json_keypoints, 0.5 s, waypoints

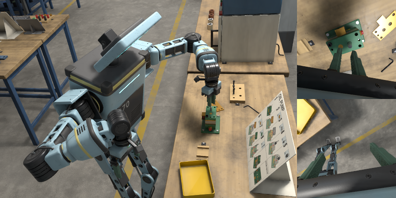R 340 -360 321, 0 0 -100, 0 -100 0, 110. L 400 310 156, 0 0 -100, 25 97 0, 22. Base. Camera 910 -943 1196, -48 65 -59, 85 52 -11
{"right": {"points": [340.3, -360.1, 441.1, 339.8, -295.1, 321.1, 339.8, -425.1, 321.1]}, "left": {"points": [400.3, 310.5, 276.4, 405.5, 330.8, 156.4, 395.0, 290.1, 156.4]}, "base": [0.0, 0.0, 0.000]}

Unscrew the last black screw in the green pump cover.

{"right": {"points": [340.5, -359.9, 440.6, 339.9, -294.8, 320.6, 339.8, -424.8, 320.5]}, "left": {"points": [396.8, 261.8, 245.9, 409.5, 277.7, 125.8, 382.9, 245.1, 126.0]}, "base": [-0.1, 0.1, 0.000]}
